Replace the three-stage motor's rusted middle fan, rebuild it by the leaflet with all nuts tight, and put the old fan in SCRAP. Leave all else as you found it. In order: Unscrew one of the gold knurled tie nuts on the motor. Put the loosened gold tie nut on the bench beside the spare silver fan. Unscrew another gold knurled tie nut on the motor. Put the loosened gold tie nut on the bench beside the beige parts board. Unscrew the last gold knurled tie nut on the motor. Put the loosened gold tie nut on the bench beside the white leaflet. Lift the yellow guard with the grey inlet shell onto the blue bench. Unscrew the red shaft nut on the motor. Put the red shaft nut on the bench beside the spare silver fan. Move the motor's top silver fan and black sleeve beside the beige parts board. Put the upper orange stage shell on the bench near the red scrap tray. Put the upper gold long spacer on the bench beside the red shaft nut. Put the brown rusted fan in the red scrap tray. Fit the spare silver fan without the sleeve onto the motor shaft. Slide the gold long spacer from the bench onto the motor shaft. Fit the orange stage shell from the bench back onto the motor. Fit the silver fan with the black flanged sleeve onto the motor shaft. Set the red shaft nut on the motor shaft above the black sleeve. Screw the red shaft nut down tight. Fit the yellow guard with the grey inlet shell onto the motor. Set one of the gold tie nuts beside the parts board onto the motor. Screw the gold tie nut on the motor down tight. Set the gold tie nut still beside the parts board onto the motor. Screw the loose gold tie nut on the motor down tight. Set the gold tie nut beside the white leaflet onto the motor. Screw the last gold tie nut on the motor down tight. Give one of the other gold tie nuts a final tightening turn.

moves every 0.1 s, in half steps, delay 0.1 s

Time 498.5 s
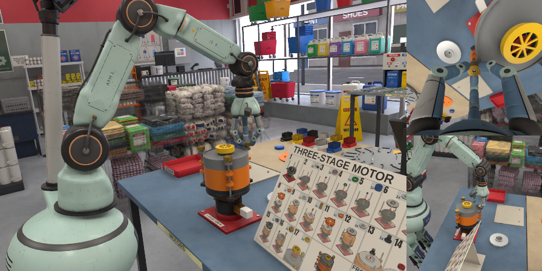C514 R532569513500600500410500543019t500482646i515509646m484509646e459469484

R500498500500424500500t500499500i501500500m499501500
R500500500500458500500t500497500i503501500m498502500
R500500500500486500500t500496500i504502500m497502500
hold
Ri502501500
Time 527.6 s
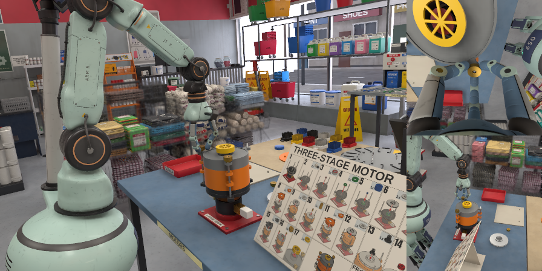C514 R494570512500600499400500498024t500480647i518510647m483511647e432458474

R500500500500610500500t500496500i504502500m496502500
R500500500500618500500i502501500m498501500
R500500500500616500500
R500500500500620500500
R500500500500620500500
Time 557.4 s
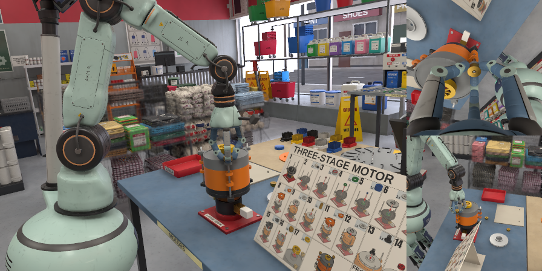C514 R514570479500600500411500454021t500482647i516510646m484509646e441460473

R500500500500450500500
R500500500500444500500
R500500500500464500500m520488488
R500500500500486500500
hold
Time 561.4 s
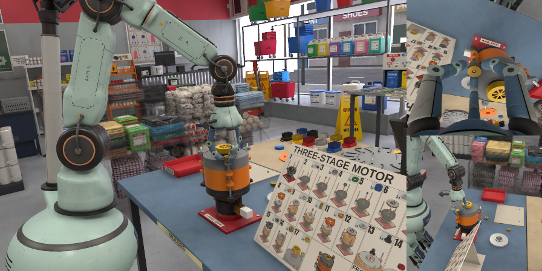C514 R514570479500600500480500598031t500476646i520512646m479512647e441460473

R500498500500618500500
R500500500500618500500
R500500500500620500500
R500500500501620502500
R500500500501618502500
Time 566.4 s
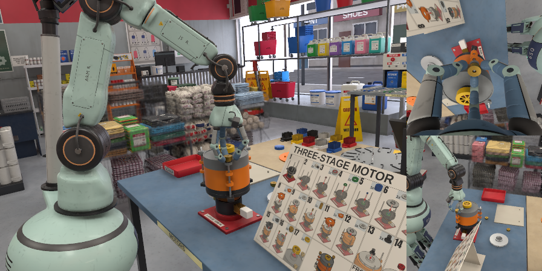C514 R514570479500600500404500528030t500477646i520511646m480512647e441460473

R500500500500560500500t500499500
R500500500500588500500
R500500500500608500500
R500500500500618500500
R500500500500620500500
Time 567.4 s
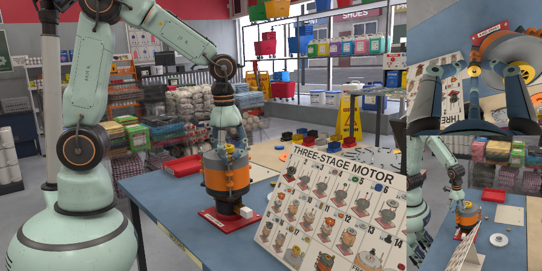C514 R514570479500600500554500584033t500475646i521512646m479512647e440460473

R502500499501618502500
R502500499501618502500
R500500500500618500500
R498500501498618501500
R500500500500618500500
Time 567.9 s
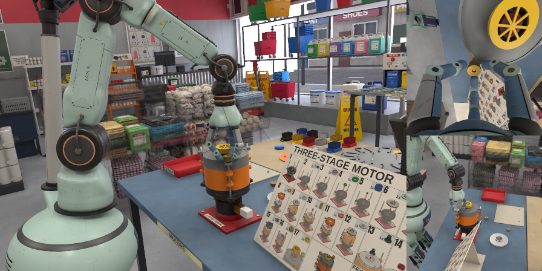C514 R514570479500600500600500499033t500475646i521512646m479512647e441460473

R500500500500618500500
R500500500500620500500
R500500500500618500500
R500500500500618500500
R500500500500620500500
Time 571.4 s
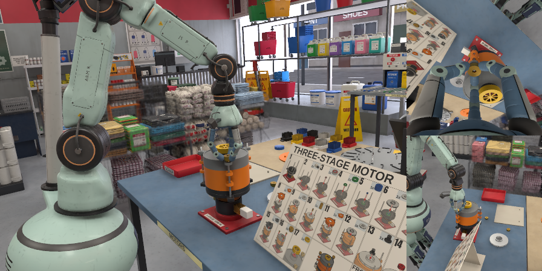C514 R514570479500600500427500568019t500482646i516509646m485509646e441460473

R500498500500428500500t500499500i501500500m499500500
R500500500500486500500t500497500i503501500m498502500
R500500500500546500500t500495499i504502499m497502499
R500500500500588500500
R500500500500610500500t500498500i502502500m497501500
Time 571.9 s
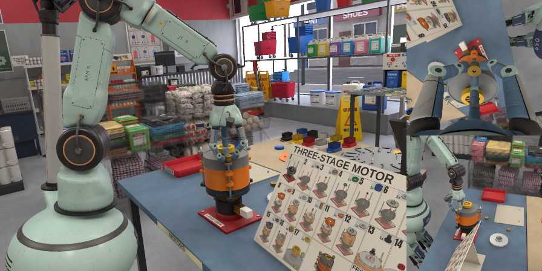C514 R514569479500600500413500549026t500479646i518510646m483511647e441460473

R500500500500618500500t500499500
R500500500500618500500i501501501
R500500500500618500500t500499500m499501500
R500500500500620500500
R500500500500618500500m499500500
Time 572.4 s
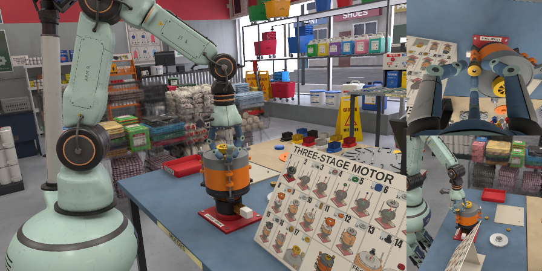C514 R514569479500600500513500599032t500476646i521512647m480512646e440460473

R500500500500618500500
R500500500500618500500
R500500500500618500500
R500500500500620500500
R500500500500618500500
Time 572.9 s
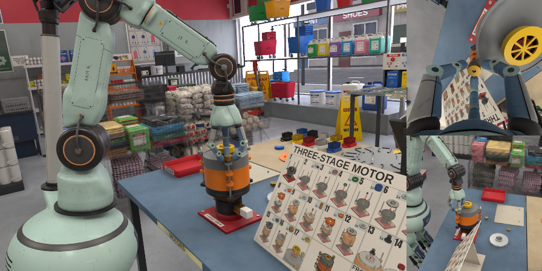C514 R514569479500600500591500542032t500476646i521512647m479512646e440460473

R500500500500620500500
R500500500500620500500
R500500500500618500500
R500500500500620500500
R500500500500620500500
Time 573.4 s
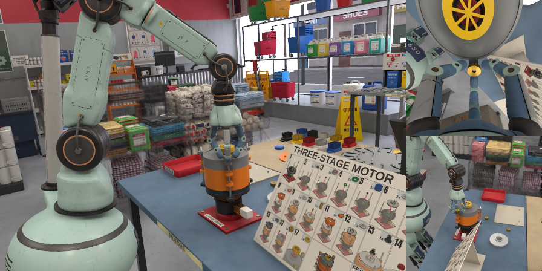C514 R514569479500600500570500429032t500476646i521512647m479512646e441460473

R500500500500618500500
R500500500500620500500
R500500500500618500500
R500500500500618500500
R500500500500616500500t500504500i496497500m504498500
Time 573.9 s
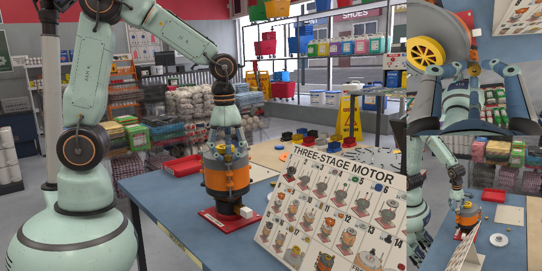C514 R514569479500600500466500406032t500476646i521512647m479512646e441460473

R500500500500598500500
R500500500500576500500i495497500m504498500
R500500500500544500500t500504501i495498500m504498500
Rt500504501i497499500m504498500
Rt500504500i500500499m499500500
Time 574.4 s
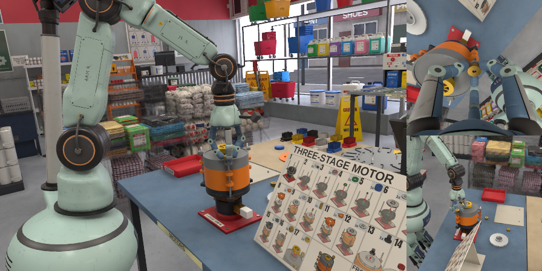C514 R514569479500600500414500449023t500481647i517509647m483510647e441460473

Rt500503498i494497497m505497497
R500502500500496500500t500509495i485492493m513492493
R500500500500470500500t500514492i478488488m520488488
R500500500500440500500t500515492i478488487m521488488
R500500500500410500500
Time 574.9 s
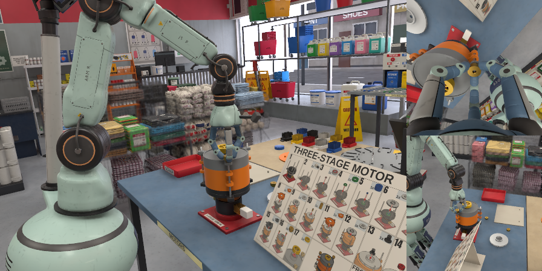C514 R514569479500600500419500441020t500482646i515509647m484509646e441460473

R500498500500390500500i480488488
R500498500500384500500
R500498500500382500500m521490488
R500498500502380499500
R500500500502382499500
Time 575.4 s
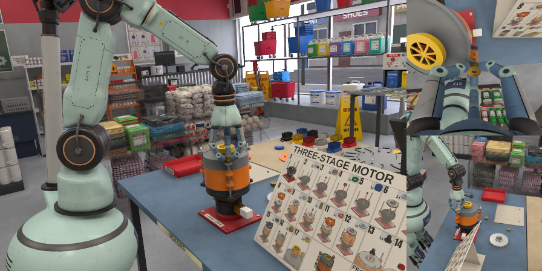C514 R514569479500600500516500401019t500483646i515509646m484509646e441460473

R499500498500382500500
R500498500500382500500
R500498500500382500500
R502498499500382500500
R502498499500382500500
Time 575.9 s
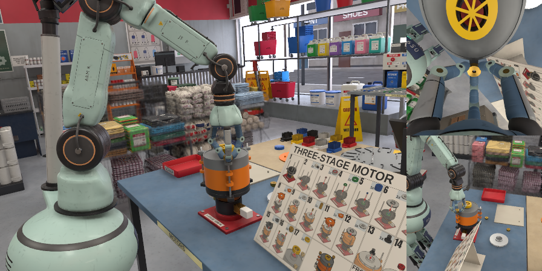C514 R514569479500600500596500471019t500482646i515508646m484509646e441460473

R502500499500382500500
R502500499500380500500
R502498499500382500500
R502498499500382500500
R502500499500382500500
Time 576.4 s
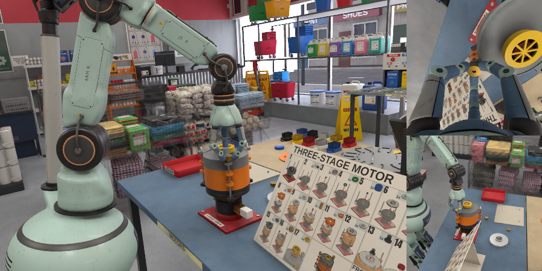C514 R514569479500600500576500565019t500482646i515508646m484509646e441460473

R502498499500382500500
R502498499500382500500
R502500499500380500500
R500500500502382499500
R501498502502382499500
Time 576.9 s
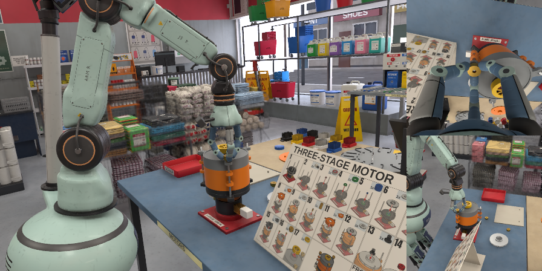C514 R514569479500600500464500593019t500483646i515508647m485509646e440460473

R501498502500384500500t500511495i485491491m516493492
R501500502500402500500t500504499i494497498m506498498
R500500500500428500500t500499500i501501500m499500500
R500500500500486500500t500497500i502502500m497501500
R500500500500546500500t500495500i504502500m496502500
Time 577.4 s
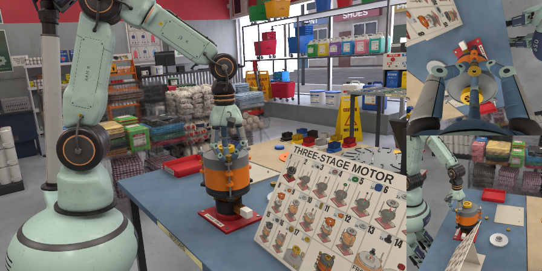C514 R514569479500600500406500535023t500481646i517509647m483510647e441460473

R500500500500586500500
R500500500500608500500t500498500m498501500
R500500500500618500500i502501500m499501500
R500500500498618501500t500499500m499501500
R500500500498618501500
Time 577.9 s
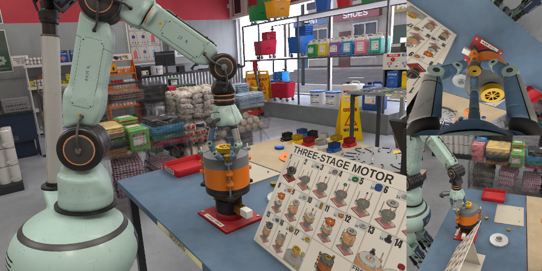C514 R514569479500600500468500595030t500477646i521511647m480512646e441460473

R500500500500620500500
R500500500500618500500
R500500500500618500500
R500500500500618500500
R500500500500620500500
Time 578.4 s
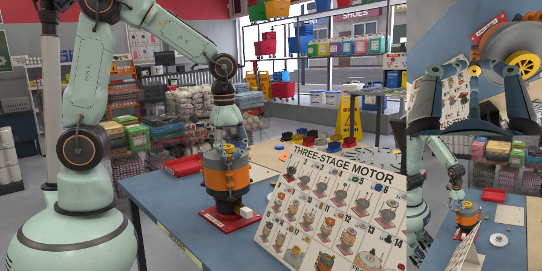C514 R514569479500600500572500570032t500476646i521512647m479512647e440460473

R500500500500618500500
R500500500500618500500
R500500500500618500500
R500500500500620500500
R500500500500616500500
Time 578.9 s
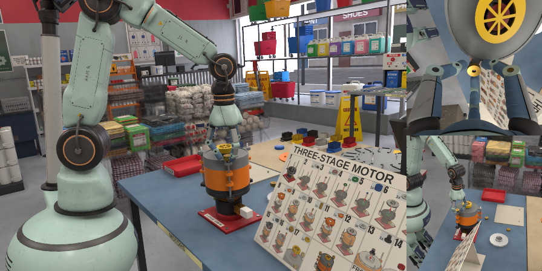C514 R514569479500600500597500476032t500476646i521512647m479512647e440460473

R500500500500616500500
R500500500500618500500
R500500500500618500500
R500500500500620500500
R500500500500620500500
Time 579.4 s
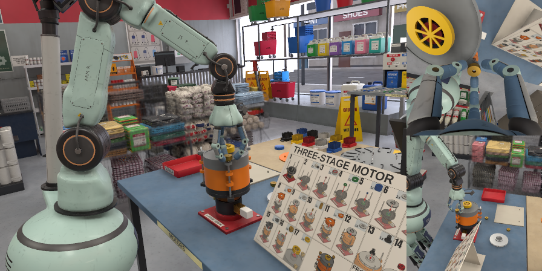C514 R514569479500600500522500402032t500476646i521512647m479512647e440460473

R500500500500616500500
R500500500500614500500t500504500i494497499m504497500
R500500500500600500500
R500500500500572500500t500504500
R500500500500514500500t500504500i496498500m504498500
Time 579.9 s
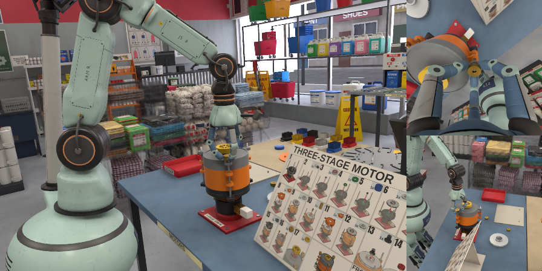C514 R514569479500600500422500438025t500479646i517510647m482510647e440460473

R500500500500456500500t500504500i500501500m501500500
R500500500500414500500t500501500i499500500
R500500500500390500500t500505498i492494496m509495496
R500500500500382500500t500511494i484489491m517491491
R500500500500380500500t500516492i479487487m522488487
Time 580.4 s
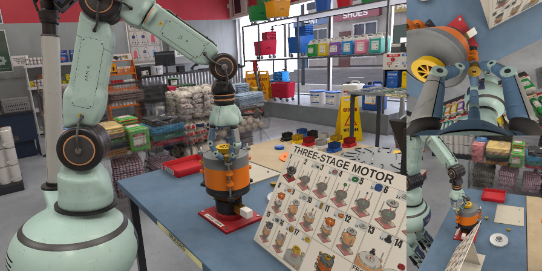C514 R514569479500600500472500404022t500481647i516509647m483509647e441460473

R500500500500382500500i480488488m521489488
R500498500500382500500
R500498500500380500500i481489488m520490488
R500498500502382499500
R500498500502380499500
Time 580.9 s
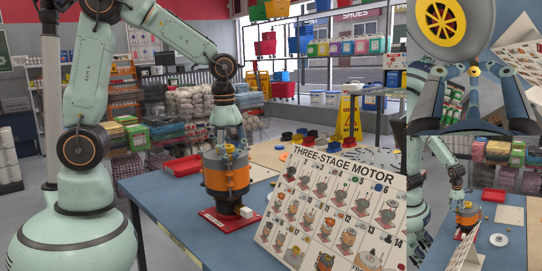C514 R514569479500600500574500433020t500482646i515508646m484509646e440460473

R500498500500382500500
R500498500500382500500
R502498499500380500500
R502498499500380500500
R500498500500382500500
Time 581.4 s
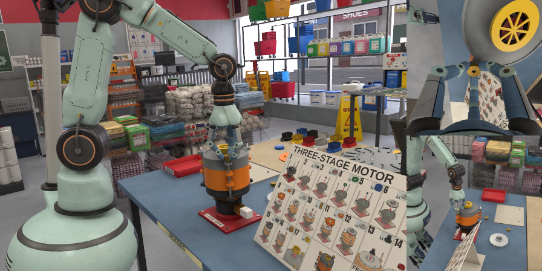C514 R514569479500600500593500537020t500482646i515508646m484509646e440460473

R502498499500382500500
R502498499500380500500
R502498499500380500500
R502498499500382500500
R500498500502382499500
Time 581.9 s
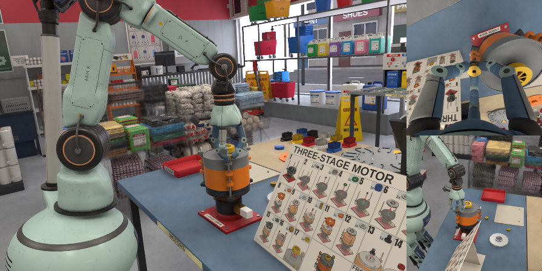C514 R514569479499600500507500600020t500482646i516508646m485509646e441460473

R500498500502382499500
R500500500500382500500
R500498500500386500500i480489488m518489489
R500496500500402500500
R500494500500426500500
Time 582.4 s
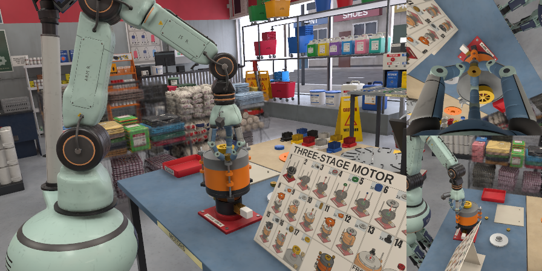C514 R514569479499600500415499552019t500482646i516508646m485510646e440460473

R500496500500458500500
hold
hold
hold
R500486500
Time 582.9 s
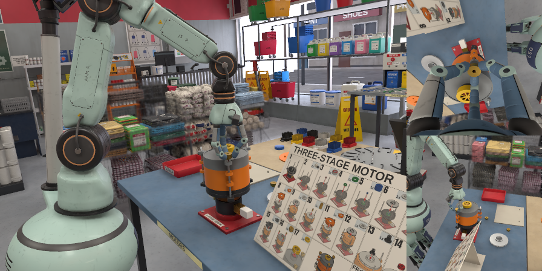C514 R514568479499600500404499528019t500482646i516508646m485509646e440460473

R500472497t500515492i479490488m517488490
R504468482502510499500
R508474461500522500500
R512486433500538500500
R518502408500554500500
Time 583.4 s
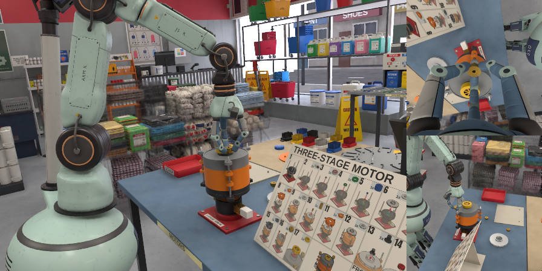C514 R515562475500600500407500536019t500483646i515508646m484509646e438459472

R519522400500564500500
R519542403498568501500
R516564415497568500500
R514580429497568500500
R510592444498568501500
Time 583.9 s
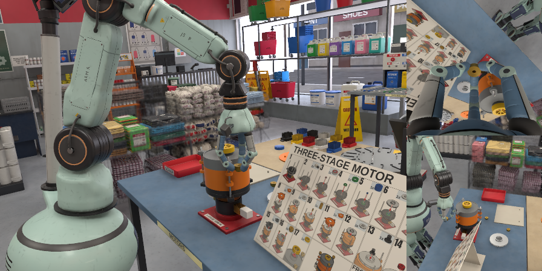C514 R520570450500600501442499581019t500483646i515509646m484509646e448462467

R508600454498568501500
R506604465497568500500
R503606475499570498500
R502608483499568498500
R503606488499566498500
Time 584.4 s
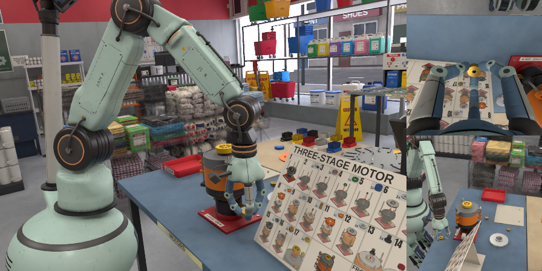C514 R522600438499600501509499600019t500483646i515509646m484509646e470474458

R502600493499562498500
R502582496500552500500
R499560498500534500500i480488488m519489489
R499542498499516498500
R500528500499506498500
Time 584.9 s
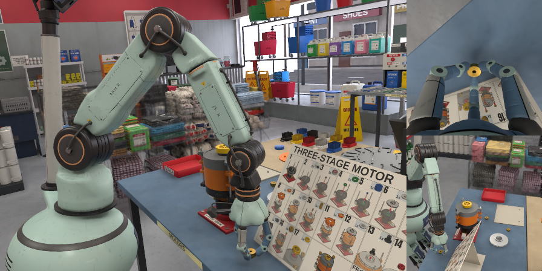C514 R522623436500600500552500585019t500483646i515508646m484509646e483485453

R500520500t500511495i485491492m514492493
Rt500504499i494497498m505497498
Rt500499500i501501500m499500500
Rt500497500i502502500m497501500
Rt500495499i504503499m496502499
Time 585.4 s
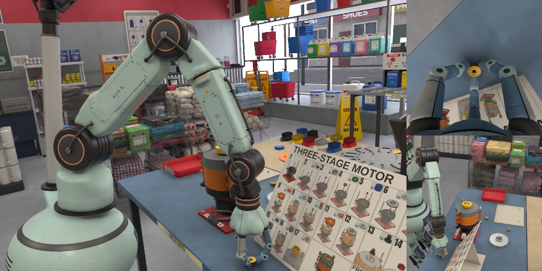C514 R522626436500600500554500584022t500481646i516509647m483510647e485487453

Rt500493500i506504500m494503500
Rt500495500m496503500
Ri503502500
hold
hold
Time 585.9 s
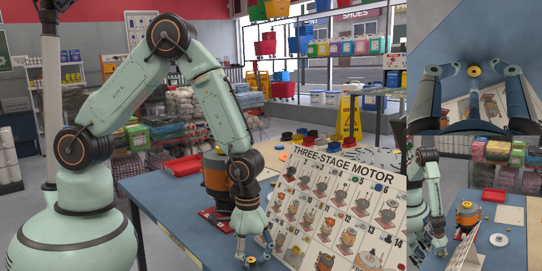C514 R522626436500600500554500584036t500474646i522513646m478513646e485487453

hold
R500486500t500499500i501501500m499500500
R500468500t500493500i506504500m494503500
R498440501500502500500t500481500i516509500m484509500
R498414504501504502500i515509500
R499398508501508502500t500488500
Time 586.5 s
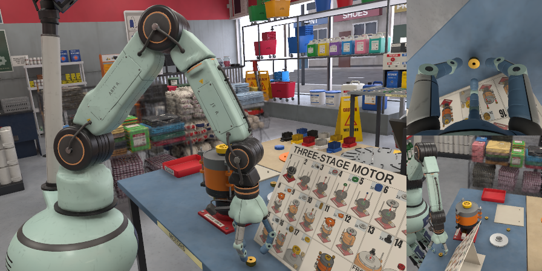C514 R522614436500600500555500583064t500459646i534520647m466520647e477479456

R498394514500512500500i505503500m495503500
R497392522500514500500
R496394531501514502500
R496400541501516502500
R495404552500516500500
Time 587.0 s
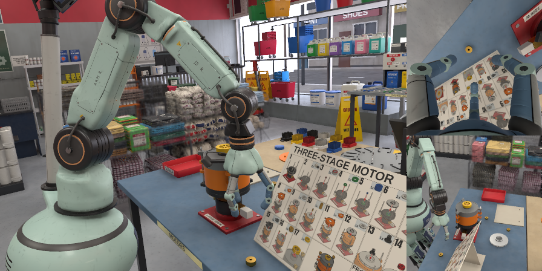C514 R521587442500600500564500577073t500455646i539523646m461522647e461468462

R491414564500516500500
R490422576501516502500
R488434587501514502500
R488448593501514502500
R487460601501516502500
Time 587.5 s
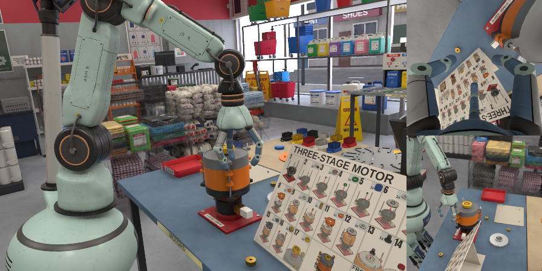C514 R519566462501600499575500566074t500455646i539523646m461522647e444461470

R487474605501516502500
R486486607501514502500
R486494607503514500500
R487498595503510500500
R491500580503506500500
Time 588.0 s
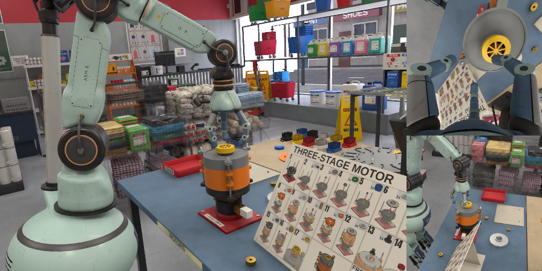C514 R514560490500600499584500555074t500455646i539523646m461522647e437459474

R496504554
R497504532
R498502514
hold
R500500500500500500500
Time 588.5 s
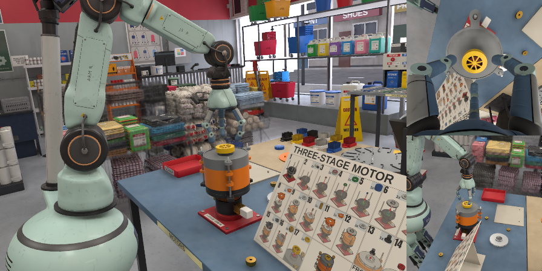C514 R513560501500600500585500553074t500455646i539523646m461522647e438460475

hold
hold
R503510500
R503520500
R503530500500502500500
R500534500t500505500i496497500m504497500
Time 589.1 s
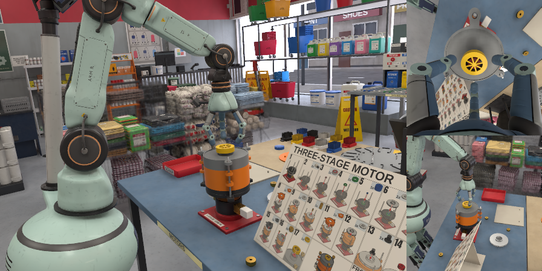C514 R513563501500600500585500553074t500455646i539523646m461522647e440460476

R500530500
R500520500i496497500m504497500
R500510500t500505500i496498500m505498500
Ri496498500m505498500
Rt500505500i496498500m505498500
